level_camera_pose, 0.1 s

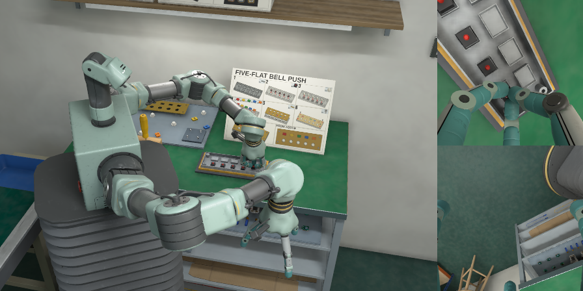R 147 978 871, 0 100 0, -30 0 96, 142, tips 0 -82 147, 71 41 147, -71 41 147. L 136 1208 1498, 6 95 30, 19 -31 93, 4, tips 0 6 145, 11 -4 147, -12 -4 147. Base. Camera 1254, 0 60 80, 100 0 0
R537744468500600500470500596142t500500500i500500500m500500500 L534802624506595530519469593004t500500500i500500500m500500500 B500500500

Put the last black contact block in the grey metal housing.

L534804624506595531519469593000i494501498m506501498
